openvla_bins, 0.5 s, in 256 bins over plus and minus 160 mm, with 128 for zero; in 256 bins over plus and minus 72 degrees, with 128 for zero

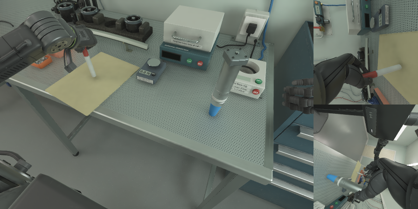R 276 -18 322, -33 -21 92, -91 32 -25, 62, tips 12 2 105, 18 77 106, 3 77 106, -10 78 102, -23 76 91. L -246 -189 585, -47 5 88, -75 51 -43, 6, tips 13 -27 104, 13 -54 105, 6 -37 61, -9 -34 54, -18 -33 49. Camera 459, 0 -65 -76

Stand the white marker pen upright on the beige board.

128 128 128 128 128 128 196 128 128 128 128 128 128 128 128 128 128 128 128 128 128 128 128 134 135 140 119 136 11 128 128 128 128 128 128 128 128 128 128 128 128 128 128 128
